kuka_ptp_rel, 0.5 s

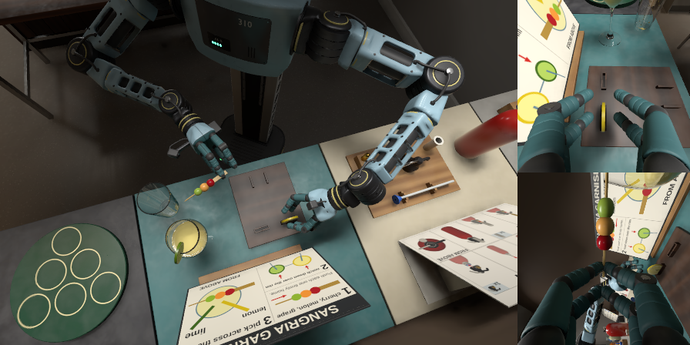R joints 58 36 -80 124 -13 -25 -105, 448 113 231, 51 86 -1, 0 0 -100, 0, tips 19 -6 130, 19 6 130, -19 2 128, -19 -8 129. L joints 105 91 -119 111 -61 42 -141, 476 315 98, 44 -56 -71, -79 -61 0, 27, tips 19 21 131, 19 -22 131, -19 -23 131, -19 22 131. Torso joints 727. Camera 620 229 795, -32 -7 -95, -34 94 5

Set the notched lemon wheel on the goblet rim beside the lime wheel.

R: PTP_REL {A1 -0.01, A2 0.01, A3 -0.01, A4 0.07, A5 -0.02, A6 -0.06, A7 -0.01}
R: SET_index({index_x 2.0, index_y 0.0, index_z 0.0})
L: PTP_REL {A1 -1.97, A2 -1.75, A3 -0.85, A4 -1.05, A5 1.35, A6 -2.71, A7 -1.85}
L: GRIP(5.7)
L: SET_thumb({thumb_x 0.0, thumb_y -10.0, thumb_z 0.0})
L: SET_index({index_x 0.0, index_y 10.1, index_z 0.0})
L: SET_middle({middle_x 0.0, middle_y 8.4, middle_z 0.0})
L: SET_ring({ring_x 0.0, ring_y -8.4, ring_z 0.0})
